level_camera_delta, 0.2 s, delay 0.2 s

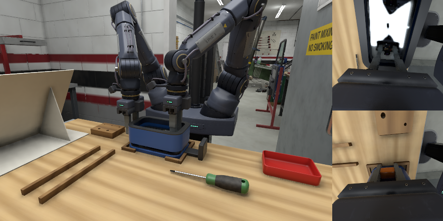R -127 266 663, 0 100 1, 40 0 91, 36. L 34 237 593, 0 100 0, 41 0 91, 40. Base. Camera 1198, 0 28 96, 100 -1 0

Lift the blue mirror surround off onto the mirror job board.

R500500499499500498466 L505481497500499500540 B500500500
